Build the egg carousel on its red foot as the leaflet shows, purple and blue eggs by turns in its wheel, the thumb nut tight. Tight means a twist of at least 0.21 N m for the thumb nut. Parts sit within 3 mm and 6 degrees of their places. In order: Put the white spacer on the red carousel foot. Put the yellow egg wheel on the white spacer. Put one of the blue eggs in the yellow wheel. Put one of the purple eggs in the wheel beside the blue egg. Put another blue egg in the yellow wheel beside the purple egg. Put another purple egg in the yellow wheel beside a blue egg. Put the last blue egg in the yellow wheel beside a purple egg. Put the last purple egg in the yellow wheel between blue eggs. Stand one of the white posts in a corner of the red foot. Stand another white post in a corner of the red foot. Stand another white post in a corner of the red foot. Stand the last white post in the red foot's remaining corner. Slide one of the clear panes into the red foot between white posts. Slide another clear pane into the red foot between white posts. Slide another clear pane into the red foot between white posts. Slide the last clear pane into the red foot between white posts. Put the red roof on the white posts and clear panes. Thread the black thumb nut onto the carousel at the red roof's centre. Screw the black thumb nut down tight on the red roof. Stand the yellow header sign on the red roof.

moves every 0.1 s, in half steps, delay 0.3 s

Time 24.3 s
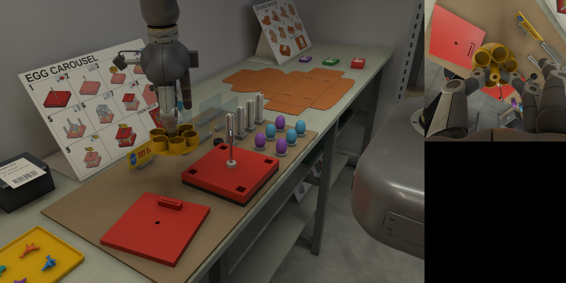C529 R475581423499600504498496600015t500479675i530594676m500517678r470595676e535446377

R584490523500496498500
R563510518
R533526510500498498500
R512526503
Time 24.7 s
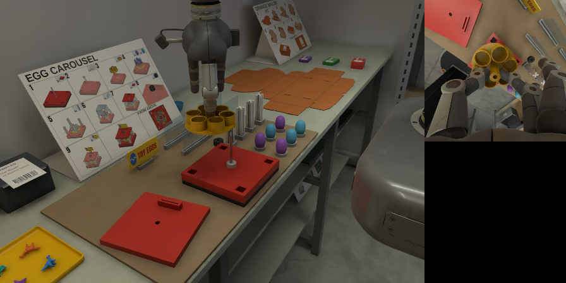C529 R496573428499600504494496600015t500479675i530594676m500517678r470595676e549439374

R502512502
hold
hold
hold
